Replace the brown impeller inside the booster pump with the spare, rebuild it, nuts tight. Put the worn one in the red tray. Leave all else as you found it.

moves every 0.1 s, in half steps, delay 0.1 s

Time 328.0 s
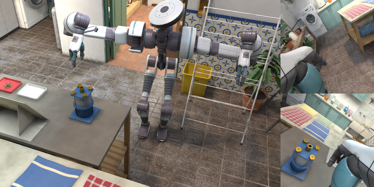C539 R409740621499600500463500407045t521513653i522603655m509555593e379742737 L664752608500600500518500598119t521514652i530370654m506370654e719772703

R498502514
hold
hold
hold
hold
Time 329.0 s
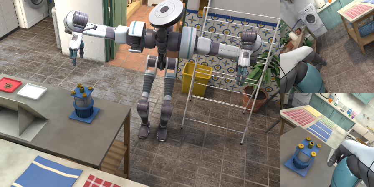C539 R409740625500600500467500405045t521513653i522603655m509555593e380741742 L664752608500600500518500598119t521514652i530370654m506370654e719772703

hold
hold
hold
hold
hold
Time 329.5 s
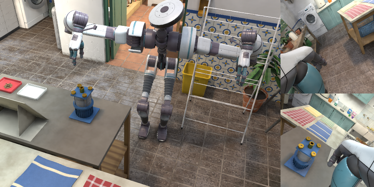C539 R409740625500600500467500405045t521513653i522603655m509555593e380741742 L664752608500600500518500598119t521514652i530370654m506370654e719772703

done
